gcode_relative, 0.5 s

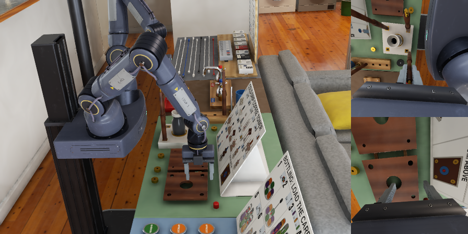R 411 -280 61, 0 0 -100, 100 -1 0, 75. L 238 150 253, -1 0 -100, -100 2 1, 12. Base. Camera 474 -1479 933, -10 88 -46, 99 7 -7

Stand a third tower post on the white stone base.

T1 G91 G1 X0.4 Y0.0 Z-0.2
T2 G91 G1 X17.4 Y-3.3 Z-8.8 A0.0 B0.0 C0.0 S0.0
